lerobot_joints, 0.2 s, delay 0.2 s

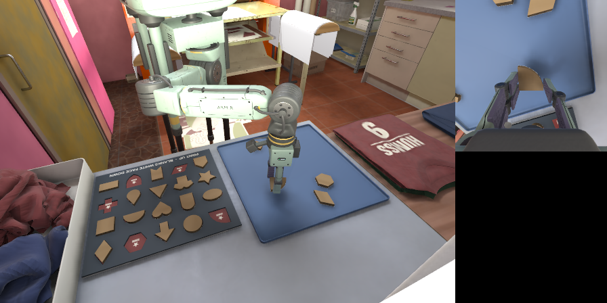R joints 52 101 -84 93 101 -95 -14, 759 -42 59, 0 0 -100, 83 -55 0, 46. Torso joints 596. Base. Camera 1099 -360 558, -68 34 -65, 49 87 -5
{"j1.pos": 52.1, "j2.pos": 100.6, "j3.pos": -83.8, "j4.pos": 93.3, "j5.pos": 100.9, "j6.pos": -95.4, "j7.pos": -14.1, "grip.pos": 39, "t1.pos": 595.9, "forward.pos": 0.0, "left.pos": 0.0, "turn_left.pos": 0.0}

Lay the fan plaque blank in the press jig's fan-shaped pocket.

{"j1.pos": 60.6, "j2.pos": 102.2, "j3.pos": -84.8, "j4.pos": 91.3, "j5.pos": 102.4, "j6.pos": -94.8, "j7.pos": 7.6, "grip.pos": 33, "t1.pos": 597.3, "forward.pos": -0.3, "left.pos": -0.2, "turn_left.pos": 0.0}
